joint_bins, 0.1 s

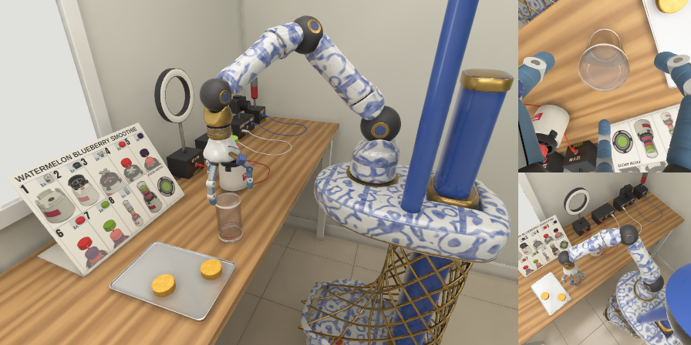R joints -6 40 55 94 -36 66 36, 405 335 170, 0 -1 -100, 82 57 -1, 118, tips 0 -67 147, 58 34 147, -58 33 147. Torso joints 583. Base. Camera 2 920 585, 40 -79 -47, -90 -44 -3

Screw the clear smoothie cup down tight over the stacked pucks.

126 130 125 131 126 123 130 181 128 132 128 125 126 128 131 126 128 128 128 128 128
